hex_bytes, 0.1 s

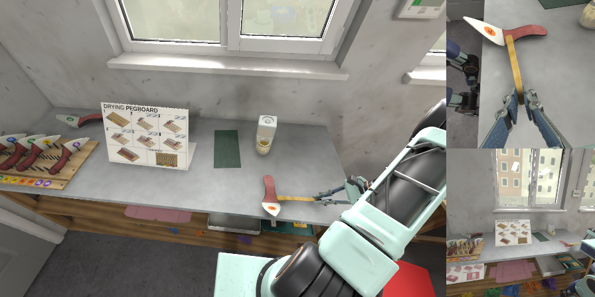R 409 729 349, -61 77 18, 6 -18 98, 13. Base. Head 6 49. Camera 763, 0 75 66, 100 0 0

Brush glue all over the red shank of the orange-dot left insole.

864802843800800800EEE800800800800800
